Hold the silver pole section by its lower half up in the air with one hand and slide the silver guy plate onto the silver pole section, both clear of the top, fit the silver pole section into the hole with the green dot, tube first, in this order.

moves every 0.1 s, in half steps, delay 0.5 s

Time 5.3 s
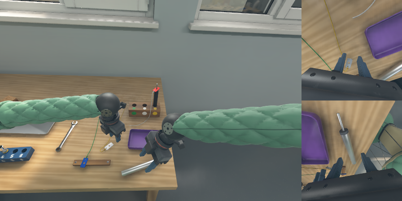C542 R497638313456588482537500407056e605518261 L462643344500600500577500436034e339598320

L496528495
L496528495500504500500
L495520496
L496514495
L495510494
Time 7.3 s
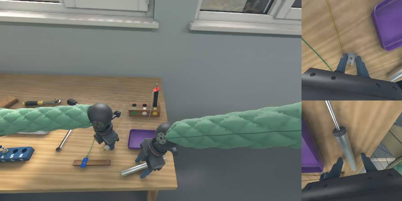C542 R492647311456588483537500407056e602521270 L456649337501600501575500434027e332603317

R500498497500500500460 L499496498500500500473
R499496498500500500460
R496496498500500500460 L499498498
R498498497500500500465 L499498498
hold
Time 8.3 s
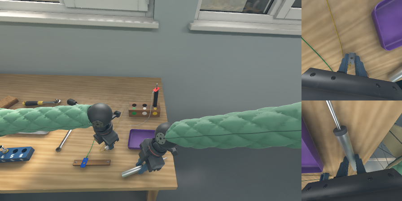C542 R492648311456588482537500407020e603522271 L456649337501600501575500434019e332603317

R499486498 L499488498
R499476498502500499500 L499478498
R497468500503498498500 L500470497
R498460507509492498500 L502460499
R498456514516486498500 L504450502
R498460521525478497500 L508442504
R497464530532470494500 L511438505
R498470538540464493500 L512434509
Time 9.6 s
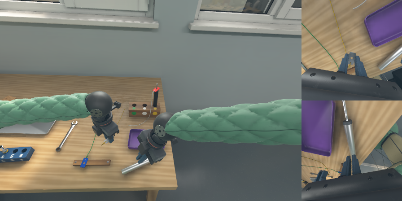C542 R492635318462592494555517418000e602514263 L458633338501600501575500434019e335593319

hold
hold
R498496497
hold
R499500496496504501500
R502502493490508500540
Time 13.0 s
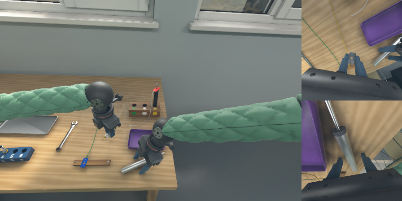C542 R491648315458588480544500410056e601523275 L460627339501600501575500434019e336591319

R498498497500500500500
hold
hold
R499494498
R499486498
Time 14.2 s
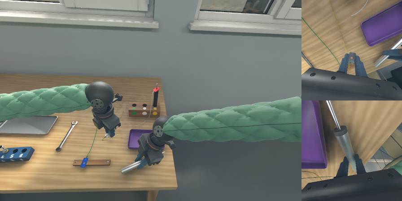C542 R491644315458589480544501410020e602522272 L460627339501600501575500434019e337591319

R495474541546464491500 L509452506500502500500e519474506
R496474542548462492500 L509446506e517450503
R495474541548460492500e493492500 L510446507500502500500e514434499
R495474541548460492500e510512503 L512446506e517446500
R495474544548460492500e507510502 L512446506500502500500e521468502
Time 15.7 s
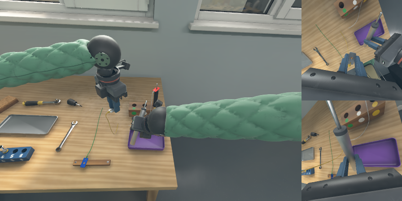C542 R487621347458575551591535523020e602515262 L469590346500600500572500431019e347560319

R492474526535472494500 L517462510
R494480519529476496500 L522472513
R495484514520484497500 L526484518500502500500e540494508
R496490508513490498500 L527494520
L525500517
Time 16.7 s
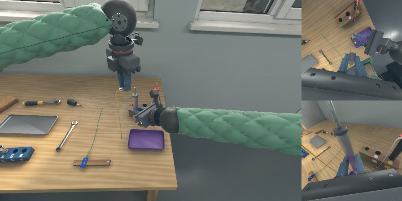C542 R484612360437547561569500572020e617537263 L479575353500600499571500429019e361551320

R499496498
hold
hold
hold
hold
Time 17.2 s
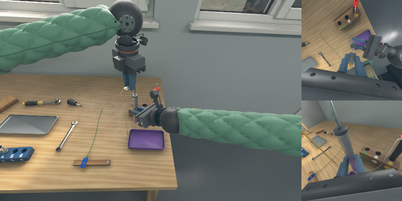C542 R484612360436547561569500572020e617538263 L481576355500600500571500429019e364551320

hold
hold
L496498495
hold
L498496497
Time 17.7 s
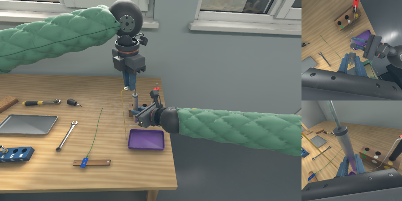C542 R484612360436547561569500572020e617538263 L481576355500600500571500429019e364551320

hold
hold
hold
hold
hold
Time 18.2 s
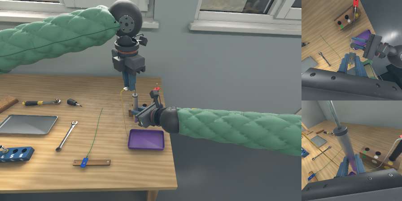C542 R484612360436547561569500572020e617538263 L481576355500600500571500429019e363551320

hold
hold
hold
hold
hold
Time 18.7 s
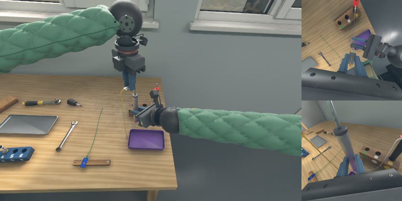C542 R484612360436547561569500572020e617538263 L481576355500600500571500429019e363551320

hold
hold
L501500502
L506502505
L514504512
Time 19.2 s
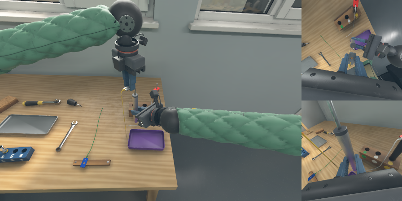C542 R484612360436547561569500572020e617538263 L481576355500600500571500429019e363551320

L516506515
L514506512
L509502508
L502498503
hold
hold
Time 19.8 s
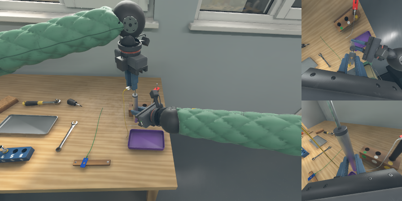C542 R484612360436547561569500572020e617538263 L484578358500600500571500429019e367552321

hold
L499500498
Le510504503
L499504498
L499506498
L498508497
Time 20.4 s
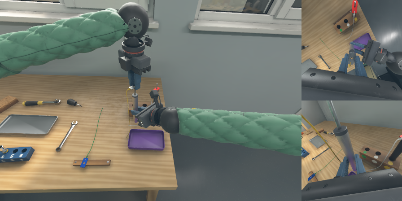C542 R484612360436547561569500572020e617538263 L485578359500600500571500429019e368552322

L498508497
L499506498
hold
hold
hold
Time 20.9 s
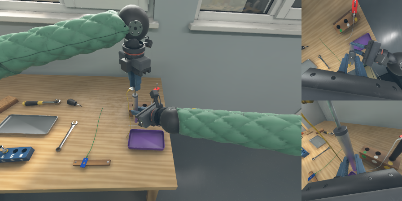C542 R484612360436547561569500572020e617538263 L486580360500600500571500429019e368553322

L498500497
L498504497
L498512497
L499516498
L499518498
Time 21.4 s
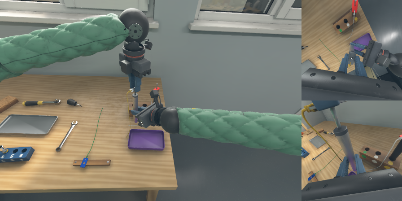C542 R484612360436547561569500572020e617538263 L486581360500600500571500429019e368554322

L498518497e505512504
L498512497
L498506497502500499516
hold
L499500498500500500500
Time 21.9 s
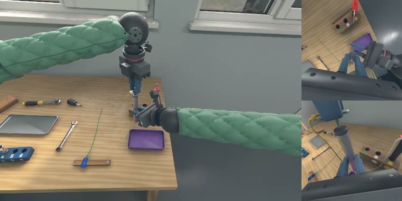C542 R484612360436547561569500572020e617538263 L486585360500600500571500429019e368556323

hold
hold
L498496497
hold
hold
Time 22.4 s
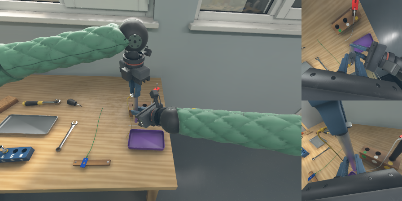C542 R484612360436547561569500572020e617538263 L486588360500600500571500429035e367556323

hold
hold
hold
L499490498
L498484497
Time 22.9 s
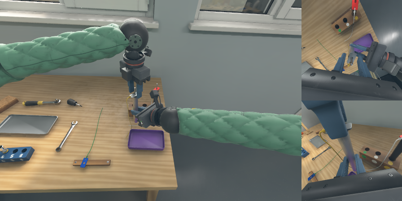C542 R484612360436547561569500572020e617538263 L486588360500600500571500429035e367556323

L498472497
L496464498
L492454503
R497496500500502500500 L484450509
R496496508497506500500 L470452517e498480494
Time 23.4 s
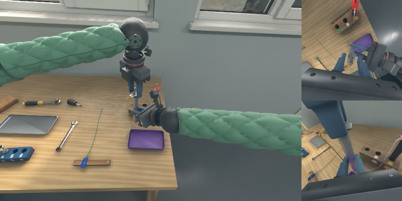C542 R484612360436547561569500572020e617538263 L486587360500600500571500429035e367556322

R494498519497512500500 L456456528
R493498535496520498500 L441464538
R492500550495528496500 L435470547
R490500564491538494500 L442478543
R490502574488546494500 L450482534
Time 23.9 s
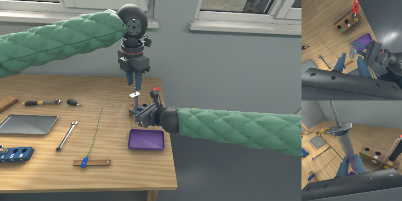C542 R484612361437547562570500571020e616538264 L484577361500600500571500429035e366551321

R489500580490548493500 L464484522
R488500575491546494500 L477488512e500498500
R490498564494538495500 L490492503
R495500551494530495500
R496498538496522498500e448494543
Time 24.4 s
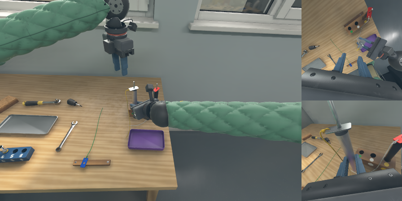C542 R482613374456553572586502551020e604532277 L469569372500600500571500429035e359550319

R495496524497514500500e473516535
R497498512499506498500e492526526 L499498498
R499496506e501526519
R498496501e501520514
hold
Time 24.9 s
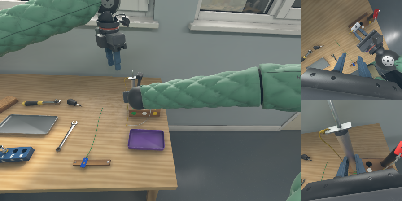C542 R480614392485561578598500519020e585523292 L465568375500600500571500429035e358548318

hold
hold
hold
hold
hold
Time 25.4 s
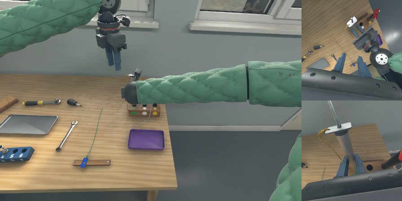C542 R480614395489562578599500514020e585527294 L465568375500600500571500429035e358549318

L498496497
hold
hold
R499504498
R500512497
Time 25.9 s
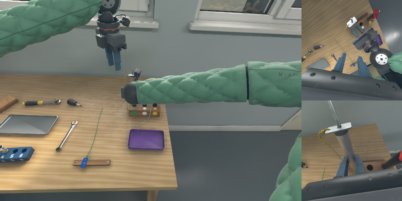C542 R480614395489561578599500515020e585527294 L465568375500600500571500429035e358549318

R500514497
R499510498
R497506500
R497504500503500500500
R499502498506500501500
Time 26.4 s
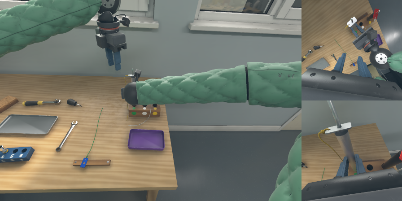C542 R480615395489561578599500514020e586528295 L465568375500600500571500429035e358549318

R499500496508500501500
R500500493511500502500
R498502491514500502500
R500504490514500502500
R500504490514500502500
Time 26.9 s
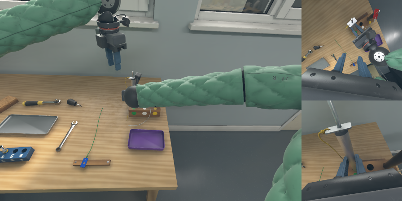C542 R480618396488559580599500515020e586530296 L465568375500600500571500429035e358549318

R500504490511500502500
R498504491508500501500
R498498494506500501500
hold
hold
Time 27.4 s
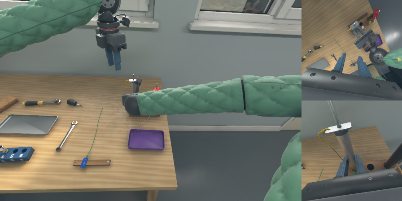C542 R480620394487549586599500514020e590536297 L465568375500600500571500429035e358549318

hold
R499506498
R499516498
R499528498
R499532498
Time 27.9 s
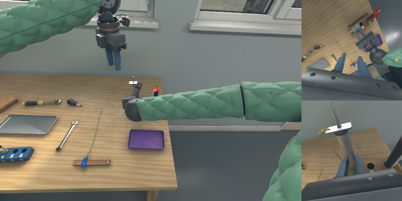C542 R480620393487546588599500514020e591539297 L465568375500600500571500429035e358549318

R498530497
R498522497
R498514497
R499506498
hold
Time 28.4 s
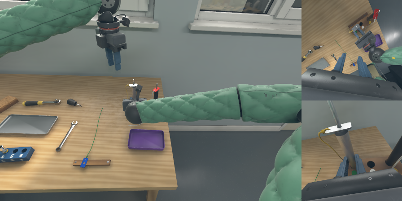C542 R481627393487547588599500514020e590542300 L465568375500600500571500429035e358549318

hold
hold
R499506498497500500521 L499498498
hold
hold
